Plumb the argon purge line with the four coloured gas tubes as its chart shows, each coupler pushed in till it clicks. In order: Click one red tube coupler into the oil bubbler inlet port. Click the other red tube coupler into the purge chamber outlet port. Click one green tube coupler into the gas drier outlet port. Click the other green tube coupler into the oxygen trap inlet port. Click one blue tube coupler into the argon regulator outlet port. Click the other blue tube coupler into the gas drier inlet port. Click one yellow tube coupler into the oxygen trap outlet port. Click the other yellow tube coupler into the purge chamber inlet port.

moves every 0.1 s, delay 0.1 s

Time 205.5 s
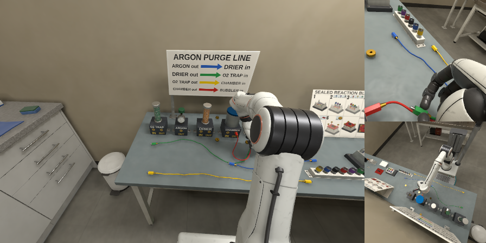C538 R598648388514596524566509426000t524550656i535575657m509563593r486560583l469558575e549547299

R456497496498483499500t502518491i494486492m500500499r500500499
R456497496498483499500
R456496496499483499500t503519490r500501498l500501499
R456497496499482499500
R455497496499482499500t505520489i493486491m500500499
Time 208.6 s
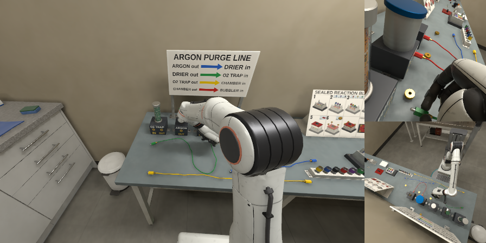C538 R543651400504597524599500484000t520550655i526577658m509564588r486562579l468560572e532545295

R501501516501502500500t502517493i504480486
R501500512501501500500t503519491i505478484
R501499508t502520491
R501499506t501516493i503481486r499500499
R501499505t501511496i502486491m500501499r499501498l500500499
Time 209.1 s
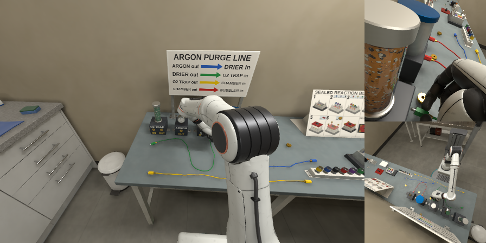C538 R544651407505597524598500482000t520550655i527576658m509564588r485562579l468560572e531548301

R501498506t502509497i502488493
R501498506i503488492l501500500
R501498506t503510496i503487491m500500501r500499501
R501498507t503512495i503485489
R501498508t504514494i503483488m500499501l501499501
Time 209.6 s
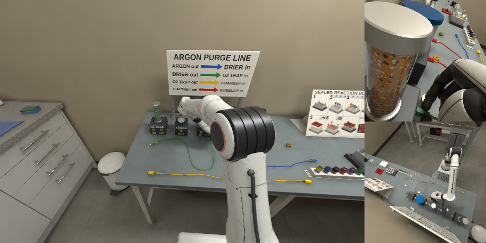C538 R544651410504597524598500482000t518550655i526577658m509565588r485561579l468560571e531550303

R501499509t505516494i505480486
R501499509t506517493i505478485
R500499507t506519492i505477483
hold
hold
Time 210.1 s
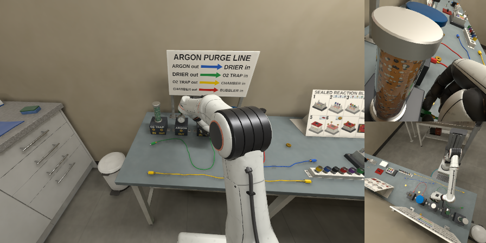C538 R544651411504597524598500482000t516551654i526577658m509564589r485561579l469559572e531550305

Rt510520490i504479486
Rt508516493i503484490
R500498503t503505498i501494497
R500499500t500499500i501500500
R500499500t500498500i500501500
R500499499t500497500i500502500
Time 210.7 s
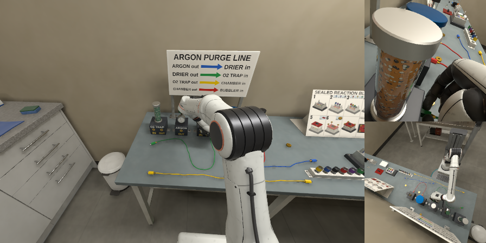C538 R544651411504597525598500482000t516551654i526578658m509564589r485561579l469559572e531550304

R500498494t500497500i500502499
R499495487500499500500t501495500i499507499m500499503r500499502l500499502
R496490480500496500500t504490501i498513499m500499508
R493486476500493500500t505486500i498515499m500497510r500497508l500499506
R488482475500489500500t504488500i498512499m500499510r500498505l502496506
